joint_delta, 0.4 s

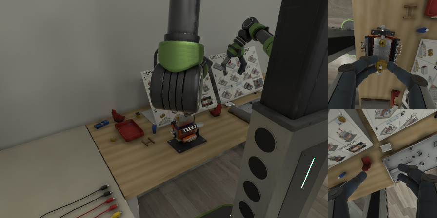R joints 18 -2 104 41 -102 94, 444 -267 1011, 0 0 -100, -24 -97 0, 65, tips 0 -42 145, 12 40 146, -12 40 146. L joints -41 -29 115 -33 -61 -123, 295 104 950, 0 0 -100, 99 11 0, 17, tips 0 17 144, 12 -16 146, -12 -18 146. Torso joints 837. Base. Camera -402 515 1421, 79 -35 -50, -42 -91 -3

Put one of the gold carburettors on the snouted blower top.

R500500500500500500501t500500500i500500500m500500500 L515499498521508484486t500489496i500510496m500509497
